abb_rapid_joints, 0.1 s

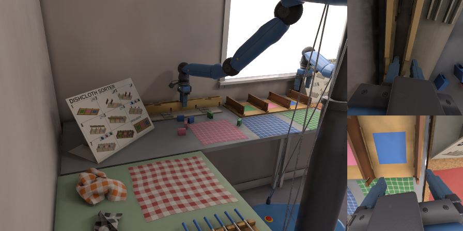R joints -11 26 82 0 -107 -19, 576 -120 132, 0 0 -100, 49 -87 0, 93. L joints 52 36 50 0 -87 -120, 426 653 55, 0 0 -100, -93 -37 1, 28. Torso joints 741. Base. Camera -1168 651 629, 92 4 -38, 4 -100 0
T_ROB_R: MoveAbsJ [-10.9,25.6,82.1,0.0,-107.5,-18.7], vmax, fine, tool0;
T_ROB_R: g_MoveTo 92.5;
T_ROB_L: MoveAbsJ [51.7,36.2,50.4,0.0,-86.9,-120.2], vmax, fine, tool0;
T_ROB_L: g_MoveTo 27.7;
Set_torso [741.0];
Set_base [0.0,0.0,0.0];

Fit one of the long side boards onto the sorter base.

T_ROB_L: MoveAbsJ [51.8,36.4,48.1,0.3,-84.5,-120.4], vmax, fine, tool0;
